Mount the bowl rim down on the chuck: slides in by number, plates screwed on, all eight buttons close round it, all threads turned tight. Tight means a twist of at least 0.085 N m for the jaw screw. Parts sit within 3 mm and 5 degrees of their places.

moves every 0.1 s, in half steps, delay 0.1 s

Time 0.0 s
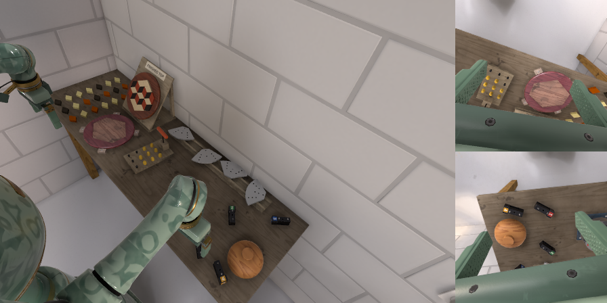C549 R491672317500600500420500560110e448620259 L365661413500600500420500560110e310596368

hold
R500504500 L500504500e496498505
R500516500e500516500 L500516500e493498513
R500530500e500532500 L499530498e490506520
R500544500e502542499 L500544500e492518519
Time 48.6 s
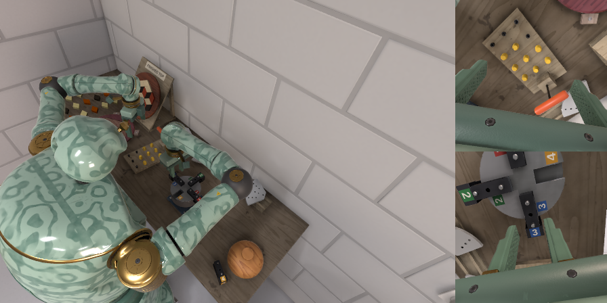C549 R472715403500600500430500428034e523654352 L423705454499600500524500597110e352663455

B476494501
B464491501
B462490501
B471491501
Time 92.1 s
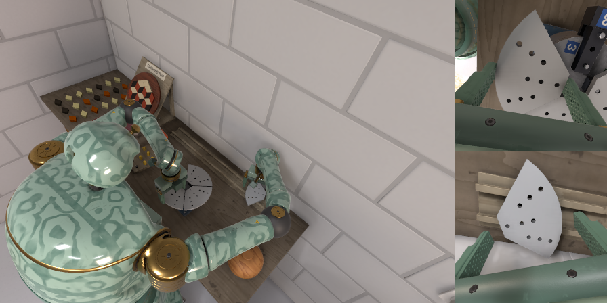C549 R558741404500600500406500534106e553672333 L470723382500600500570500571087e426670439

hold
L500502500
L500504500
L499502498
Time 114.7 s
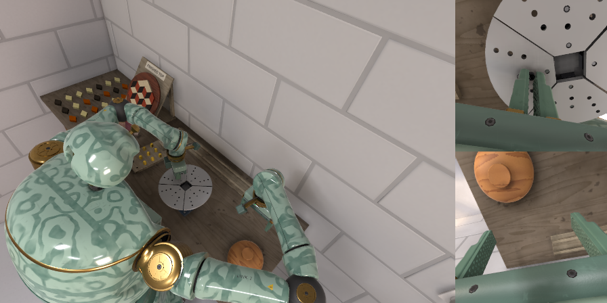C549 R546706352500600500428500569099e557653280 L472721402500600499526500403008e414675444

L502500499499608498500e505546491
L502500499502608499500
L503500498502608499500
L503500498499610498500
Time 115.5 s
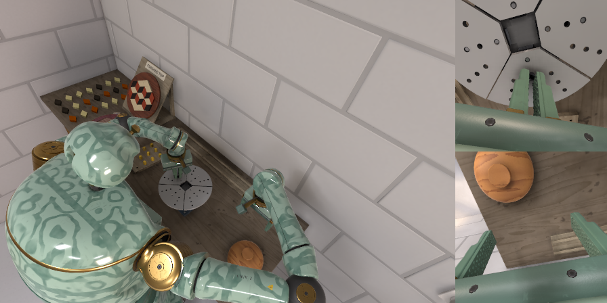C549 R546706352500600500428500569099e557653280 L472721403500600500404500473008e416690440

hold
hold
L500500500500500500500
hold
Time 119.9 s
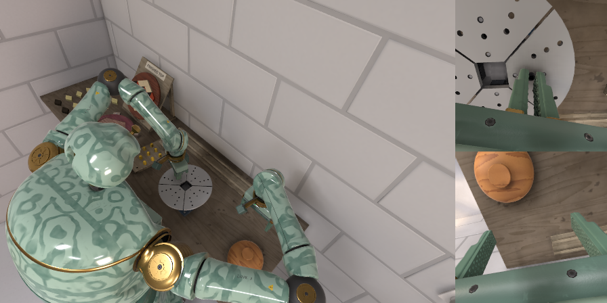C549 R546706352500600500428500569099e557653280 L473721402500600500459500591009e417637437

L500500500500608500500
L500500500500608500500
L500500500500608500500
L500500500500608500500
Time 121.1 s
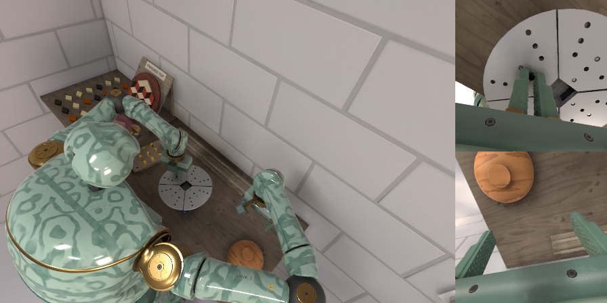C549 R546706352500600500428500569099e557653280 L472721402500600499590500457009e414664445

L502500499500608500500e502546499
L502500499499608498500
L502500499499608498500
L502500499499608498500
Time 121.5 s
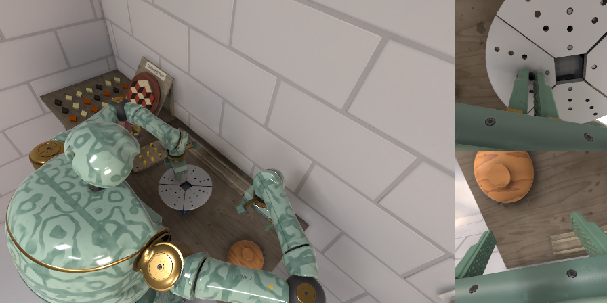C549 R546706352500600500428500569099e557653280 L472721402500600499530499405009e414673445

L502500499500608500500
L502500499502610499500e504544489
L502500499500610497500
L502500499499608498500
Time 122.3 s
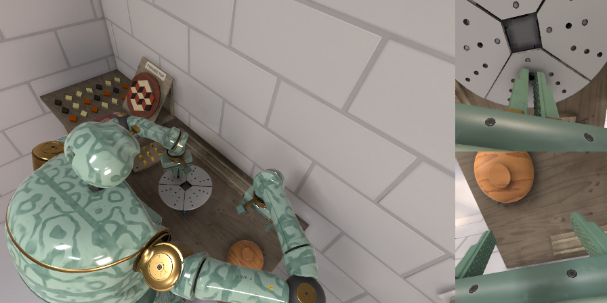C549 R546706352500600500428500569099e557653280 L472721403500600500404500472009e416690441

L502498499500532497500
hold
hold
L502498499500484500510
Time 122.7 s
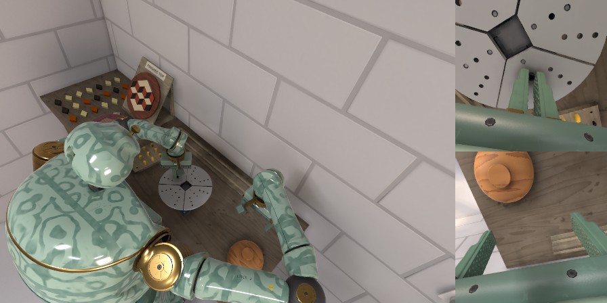C549 R546706352500600500428500569099e557653280 L472721403501600500400501493009e416693439

L502498499500466500500
L500500497500446500500
L499500498500426500500
L499498498500408500500e496470511
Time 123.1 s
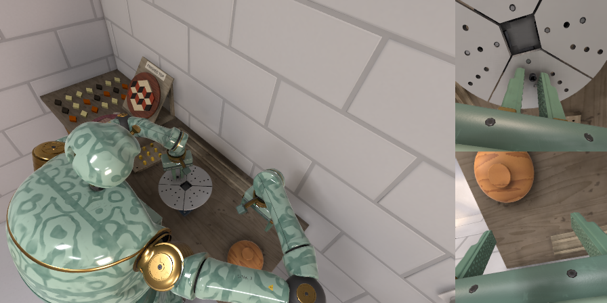C549 R546706352500600500428500569099e557653280 L473721403500600500407500463019e416690440

L499498498500398500500
L499500498500394500500
L497500500500392500500
L498498501500392500500e495464509
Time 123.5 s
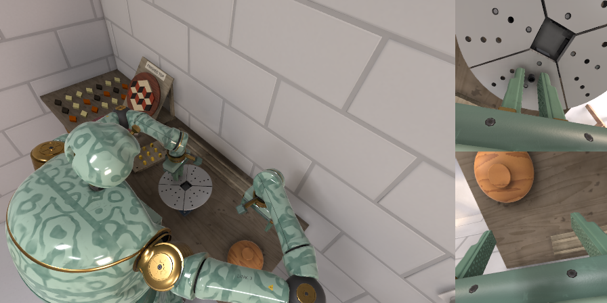C549 R546706352500600500428500569099e557653280 L473721402500600500459500409019e415682443

L500498500502390499500
L499498498502392499500
L499498498500392500500
L499498498499392498500
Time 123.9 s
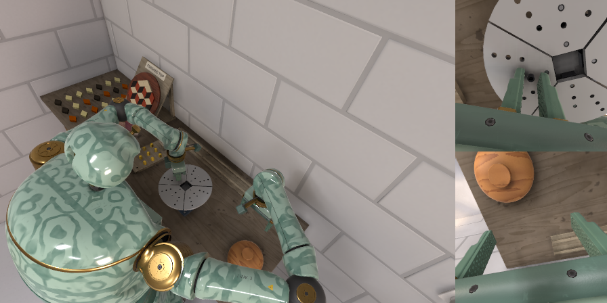C549 R546706352500600500428500569099e557653280 L473721402500600500538500408019e414673444

L500498500500392500500e498466501
L500498500500392500500
L499500498500392500500
L497500500500392500500
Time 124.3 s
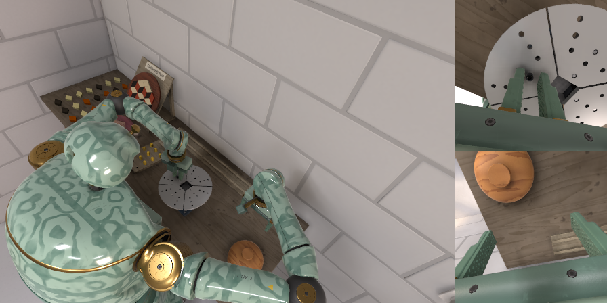C549 R546706352500600500428500569099e557653280 L473721402500600499594500465019e414665445

L498498501500392500500
L500498500500392500500
L499498498500392500500
L499498498500392500500
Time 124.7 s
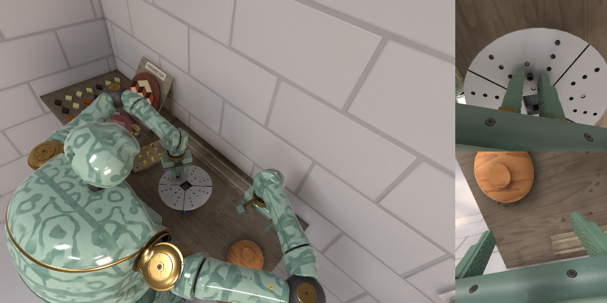C549 R546706352500600500428500569099e557653280 L473721402500600499590500544019e414656444

L499500498500392500500
L499500498500392500500
L499498498500390500500
L500498500500390500500
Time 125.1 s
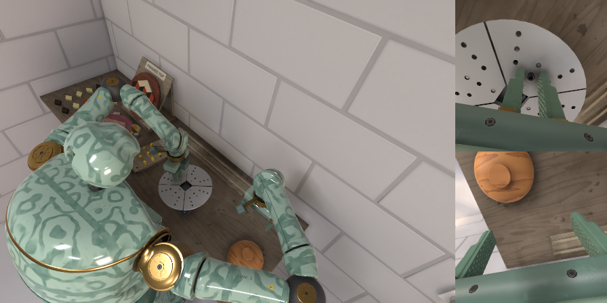C549 R546706352500600500428500569099e557653280 L473721402500600499530500595019e415647442

L500498500500392500500
L498498501500394500500
L497498500500392500500
L499500498500392500500
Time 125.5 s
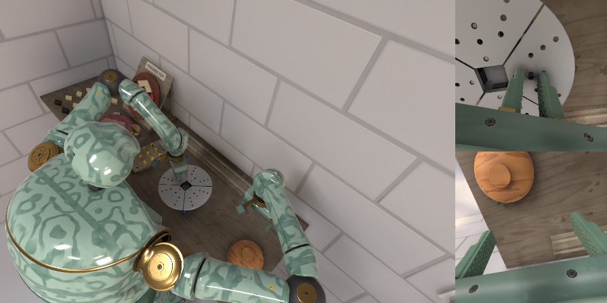C549 R546706352500600500428500569099e557653280 L473721402500600499451501587019e416638438

L499500498500396500500
L500498500500414500500
L500498500500442500490
L500498500500484500500
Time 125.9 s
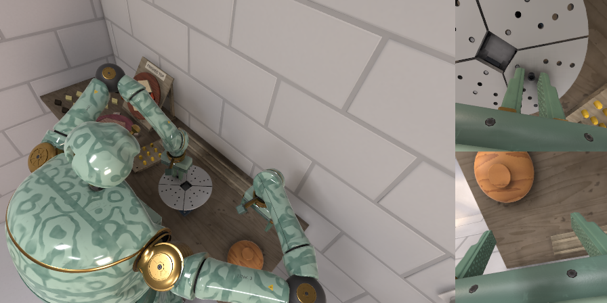C549 R546706352500600500428500569099e557653280 L473721402500600499407500536019e418630433

L499498498500520500481
L499500498500552500500
L499500498500576500500
L499500498500594500500
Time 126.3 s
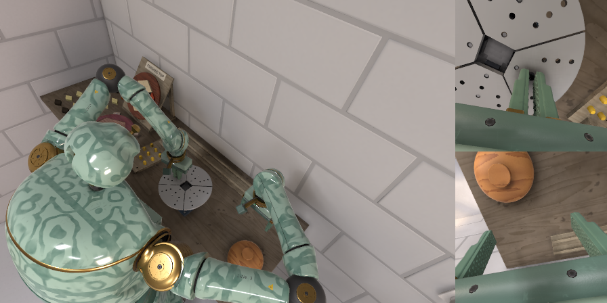C549 R546706352500600500428500569099e557653280 L473721402500600500416500554008e418631433

L499500498500604500500
L500500500498608501500
L500500500498608501500
L500500500500608500500
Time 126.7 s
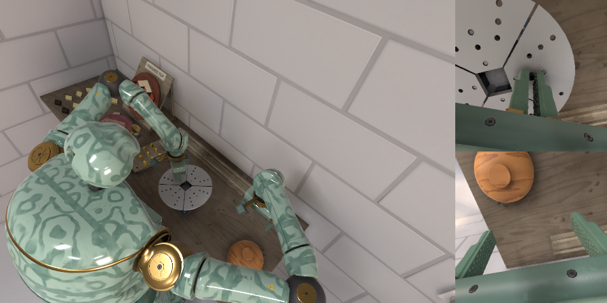C549 R546706352500600500428500569099e557653280 L473721402500600499478501598008e416639439

L499500498500608500500
L500500500500608500500
L500500500500608500500e495548514
L500500500500608500500
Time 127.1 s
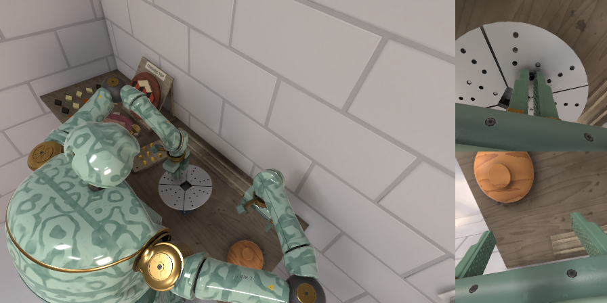C549 R546706352500600500428500569099e557653280 L473721402500600499556501583008e415648442

L500500500500608500500
L500500500500608500500
L500500500500608500500
L502500499499610498500
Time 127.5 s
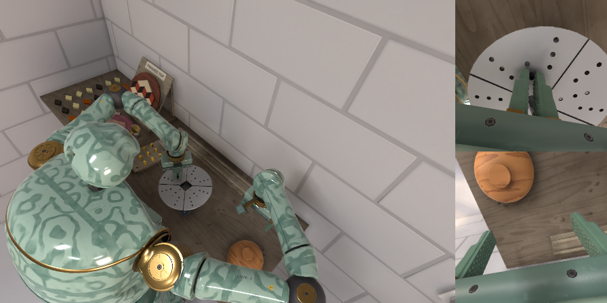C549 R546706352500600500428500569099e557653280 L472721402500600500599500516008e414658444

L502500499499608498500
L501500502500608500500
L501500502500608500500e500544500
L503500500502608499500
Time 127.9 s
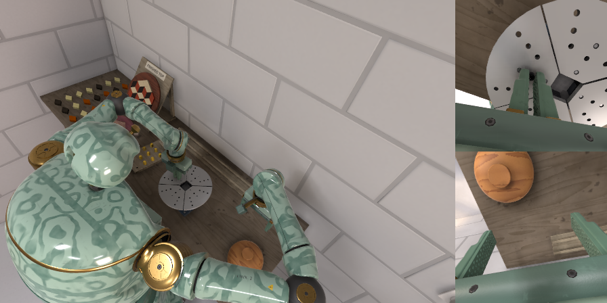C549 R546706352500600500428500569099e557653280 L472721402499600499579500439008e414666445

L502500499500608497500
L502500499499608498500
L502498499500608500500e502544493
L502498499500608500500
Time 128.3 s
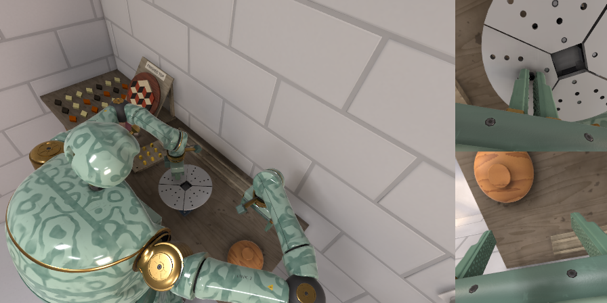C549 R546706352500600500428500569099e557653280 L472721402500600500510500401008e414674444

L502498499499610498500
L502498499499610498500
L503498498499608498500
L503498498500608500500e507544487
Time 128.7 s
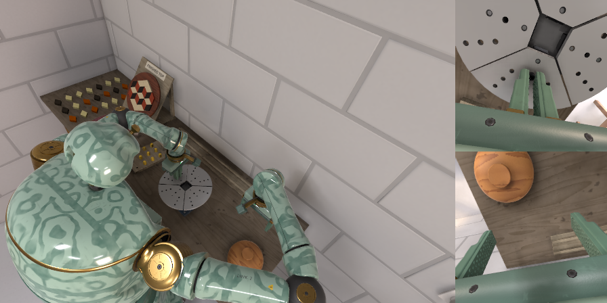C549 R546706352500600500428500569099e557653280 L472721403500600500434500425008e415683443

L503498498500604500500
L503498498499584498500
L503498498499560498500
L502498499500532497500
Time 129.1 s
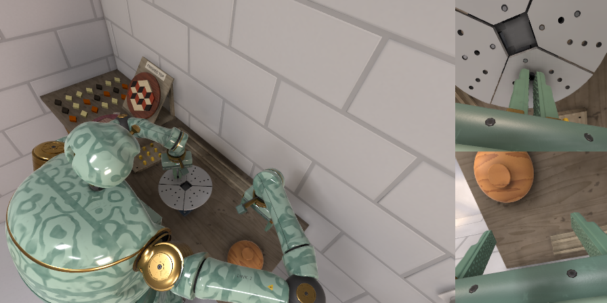C549 R546706352500600500428500569099e557653280 L472721403500600500401500484008e416691440

hold
hold
L500500500500500500500
hold
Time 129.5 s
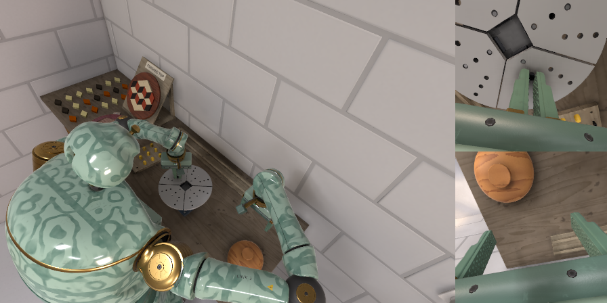C549 R546706352500600500428500569099e557653280 L472721403500600500400500493008e416692439

hold
hold
L502498499500484500511
L502498499500468500500
L500500497500446500500
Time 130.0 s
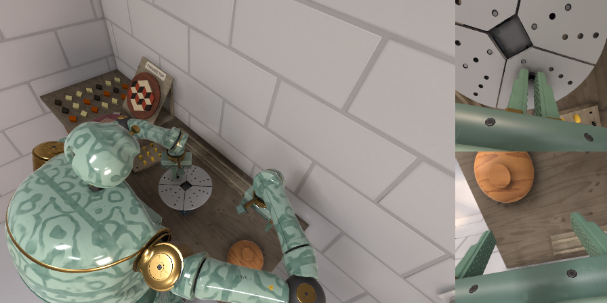C549 R546706352500600500428500569099e557653280 L473721403500600499401500489019e416692440

L499500498500426500500
L499498498502410499500
L499498498502400499500e496466511
L499498498500394500500
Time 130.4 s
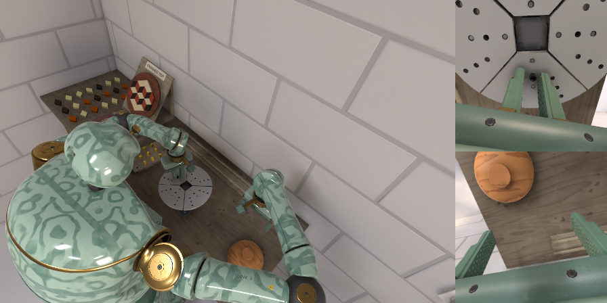C549 R546706352500600500428500569099e557653280 L473721403500600500419500441019e415686442

L499498498499394498500
L500500500500394500500
L499500498500396500500e498466507
L499498498500394500500
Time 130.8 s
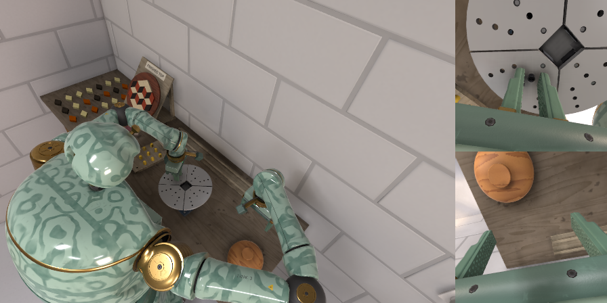C549 R546706352500600500428500569099e557653280 L473722402500600500485500401019e415678444

L499498498500394500500
L500498500500394500500
L498498501500394500500
L498498501500394500500
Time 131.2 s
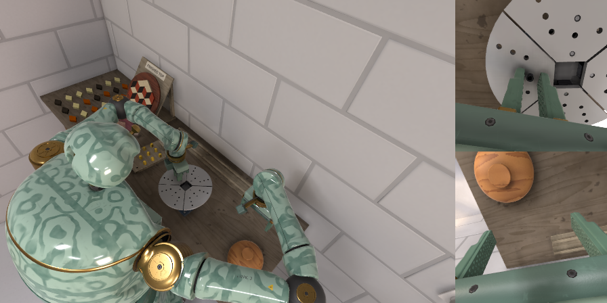C549 R546706352500600500428500569099e557653280 L473721402500600500560500420019e414669445

L499498498502394499500e500468500
L499498498502394499500
L499500498500394500500
L500500500500394500500
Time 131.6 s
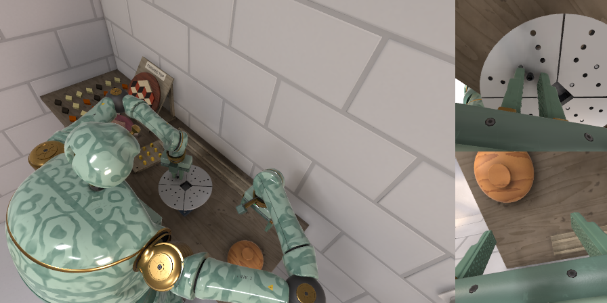C549 R546706352500600500428500569099e557653280 L473721402500600500599500488019e414661445

L500498500500394500500
L499498498500394500500
L499498498500398500500
L499498498500416500500
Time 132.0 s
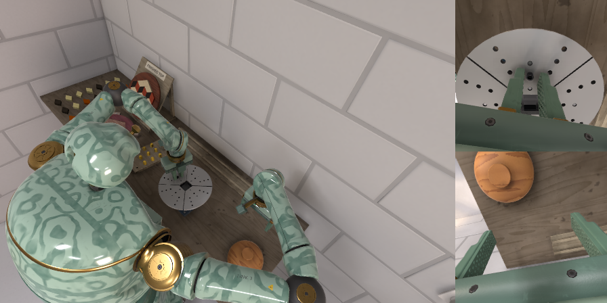C549 R546706352500600500428500569099e557653280 L473721402500600500578500562019e415652443

L498498501500440500500
L498500501500470500500
L499500498500490500500
hold
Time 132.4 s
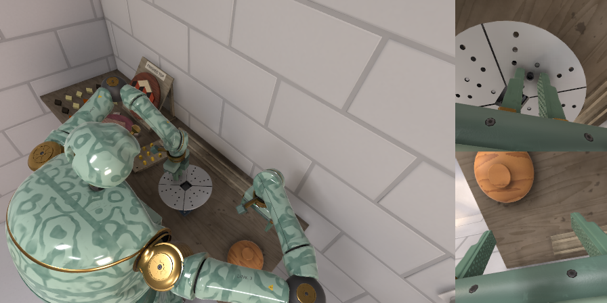C549 R546706352500600500428500569099e557653280 L473721402500600500542500591019e415647442

hold
L500498500500502500490
hold
hold
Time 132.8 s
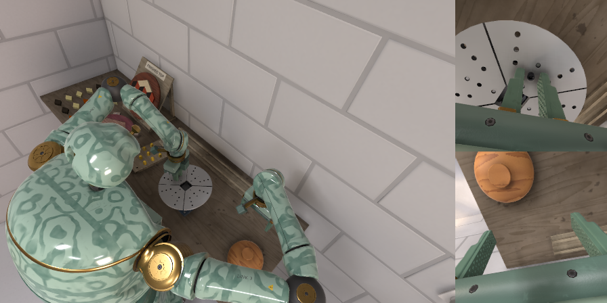C549 R546706352500600500428500569099e557653280 L473721402500600500542500591009e415647442

L500500500500500500497
hold
hold
L500500500500502500500
L500500500500514500500
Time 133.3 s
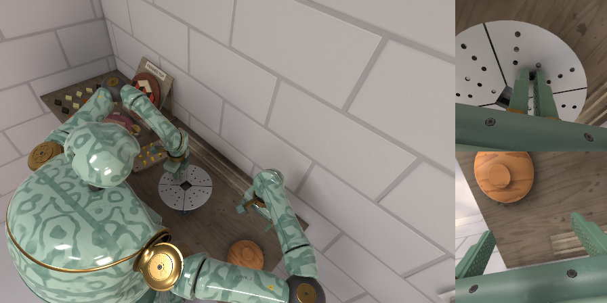C549 R546706352500600500428500569099e557653280 L473721402500600499542501591008e415647442

L500500500499532498500
L500500500499556498500
L500500500502578499500
L500500500502594499500
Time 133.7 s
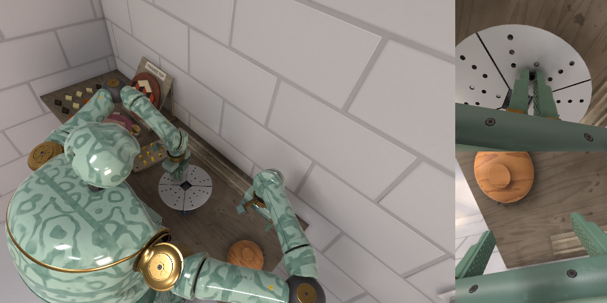C549 R546706352500600500428500569099e557653280 L473721402500600499562501578008e415650443

L500500500500606500500
L501500502500612500500
L501500502500612500500e498548507
L501500502500612500500
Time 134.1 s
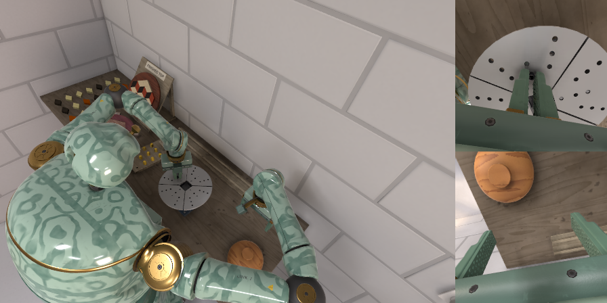C549 R546706352500600500428500569099e557653280 L472721402500600500599500513008e414658444

L501500502500612500500
L501500502499612498500
L503500500499608498500
L503500500502588499500
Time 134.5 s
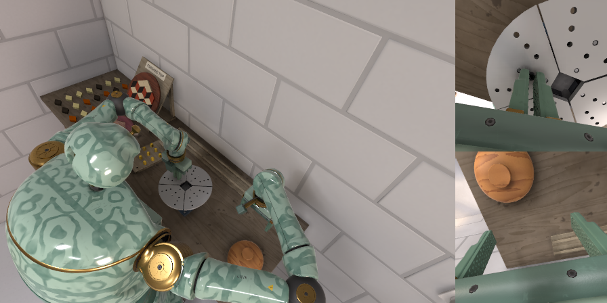C549 R546706352500600500428500569099e557653280 L472721402500600499576500435008e414667445

L503500500502566499500
L503500500499556498500
L502500499499554498500e499530496
L502500499502554499500
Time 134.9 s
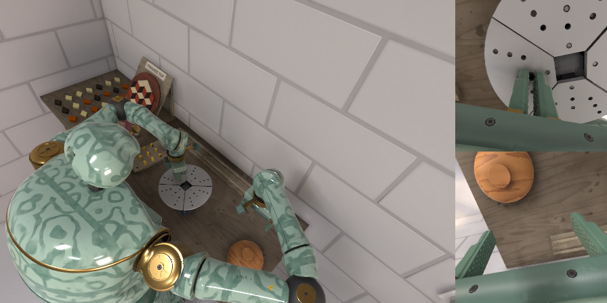C549 R546706352500600500428500569099e557653280 L472721402500600499530499405008e414673445

L502500499502552499500
L502500499499538498500
L502498499499524498500
L502498499500520500500
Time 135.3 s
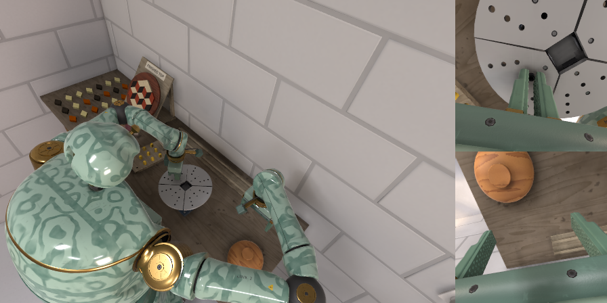C549 R546706352500600500428500569099e557653280 L472721402500600500495500400009e414677444

L502498499500518500500
L502498499500518500500
L500498500502520499500
L500498500502532499500
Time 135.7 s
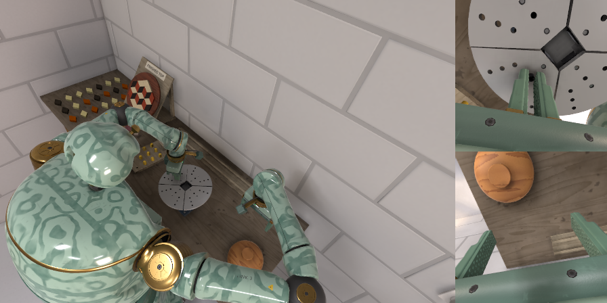C549 R546706352500600500428500569099e557653280 L473721402500600499480499402009e415678444

L500498500500550500500
L500498500500576500500
L500500500500600500500e504542489
L500500500500610500500
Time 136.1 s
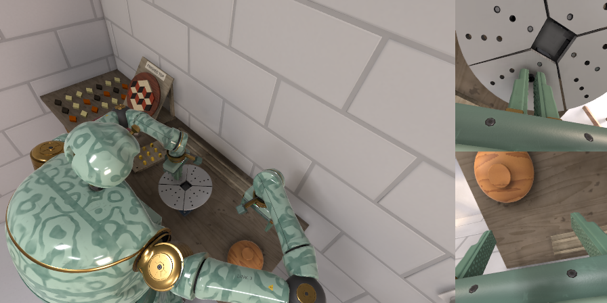C549 R546706352500600500428500569099e557653280 L473721402500600500445500416009e415682443

L501500502500608500500
L501500502502588499500
L500500500500458500500e498488504
hold
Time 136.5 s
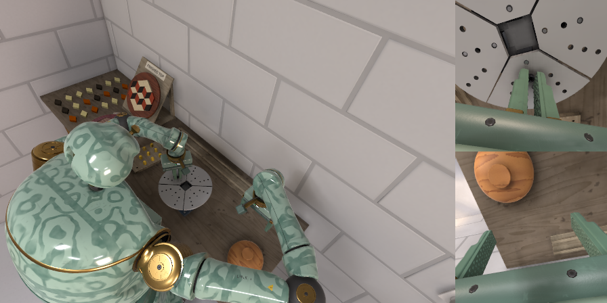C549 R546706352500600500428500569099e557653280 L472721402500600499403500477009e416690440

hold
hold
hold
L500498500500508500500
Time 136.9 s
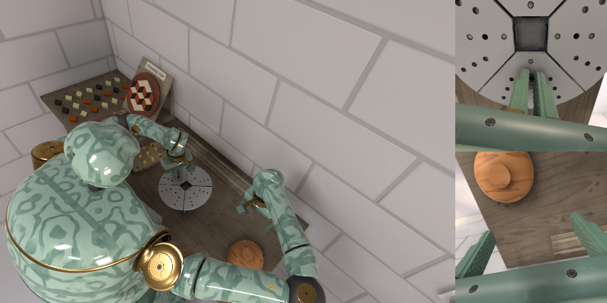C549 R546706352500600500428500569099e557653280 L473721402500600499415500447008e415687441

L500498500500516500500
L500500500500520500500
L500500500502520499500
L500500500502514499500
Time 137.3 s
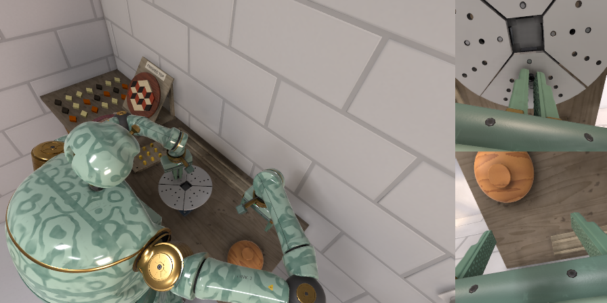C549 R546706352500600500428500569099e557653280 L472721402500600499410499456008e415688441

L500500500500508500500
L500500500500508500500
L500498500500508500500
L500498500500506500500
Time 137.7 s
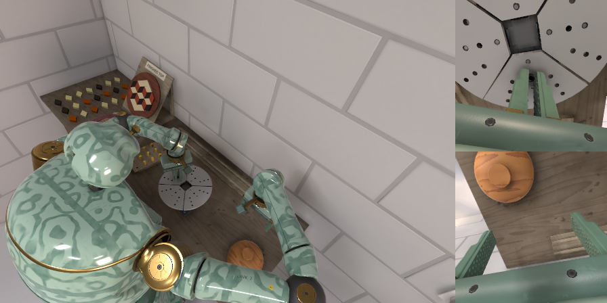C549 R546706352500600500428500569099e557653280 L472721402500600500407500463009e415689441

L500498500500506500500
L500498500500506500500
L500498500500506500500
L500498500500508500500
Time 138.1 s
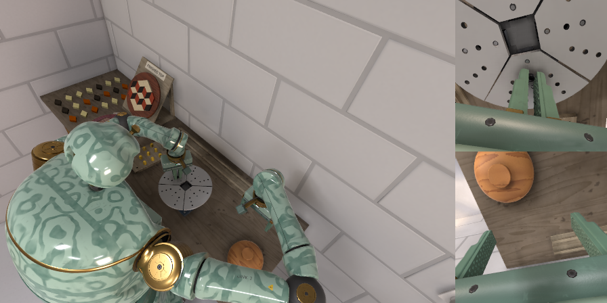C549 R546706352500600500428500569099e557653280 L472721402500600499406500467009e416689441

L500500500500508500500
L500500500500506500500
L500500500500506500500
hold
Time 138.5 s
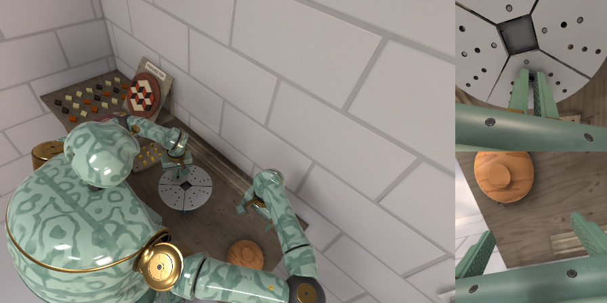C549 R546706352500600500428500569099e557653280 L472721402500600499404499471009e416689441

hold
L500498500500508497500
L500498500500516497500
L500500500500520500500
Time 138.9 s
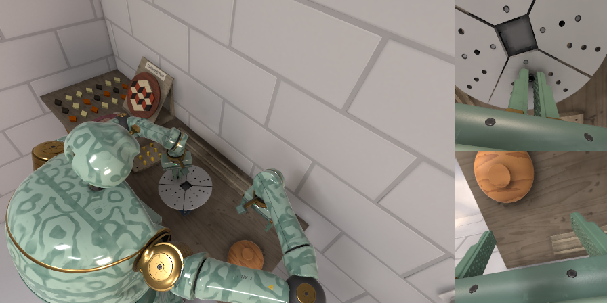C549 R546706352500600500428500569099e557653280 L472721402501600499403500476009e415690440

L502500499500520500500
L502500499500518500500
L500498500500518500500
hold
